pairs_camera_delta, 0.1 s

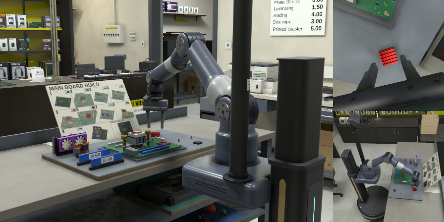R -51 68 1953, 0 98 18, -99 -3 16, 52. Base. Camera 469, 0 -99 -17

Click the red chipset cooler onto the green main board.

position x=-1 y=+6 z=+0 rotation rx=+0.0 ry=-0.5 rz=-0.1
